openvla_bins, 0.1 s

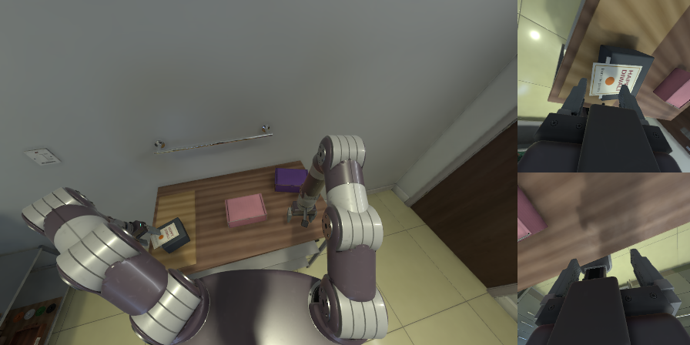R 193 220 831, 0 66 75, 100 0 0, 94. L -485 293 792, 28 48 83, 76 -64 12, 60. Base. Head 0 48. Camera 906, 0 -67 -74

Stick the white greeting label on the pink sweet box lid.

128 128 128 128 128 128 255 131 131 135 128 128 128 164 128 128 128 128 128
